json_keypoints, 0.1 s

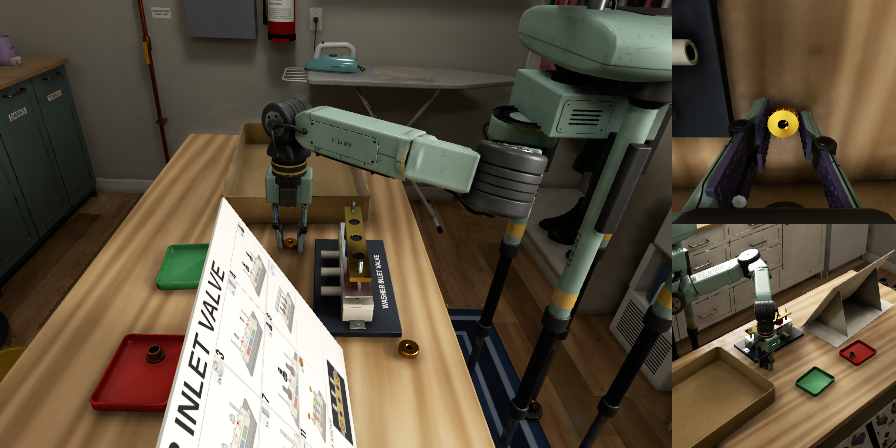R 694 117 902, 0 0 -100, 100 0 0, 28. Base. Camera 638 844 1383, -4 -85 -52, -100 2 4
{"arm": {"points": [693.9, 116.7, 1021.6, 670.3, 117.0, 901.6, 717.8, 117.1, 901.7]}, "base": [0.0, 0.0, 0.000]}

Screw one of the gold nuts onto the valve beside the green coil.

{"arm": {"points": [694.0, 116.8, 1024.1, 673.1, 117.0, 904.1, 715.0, 117.1, 904.1]}}
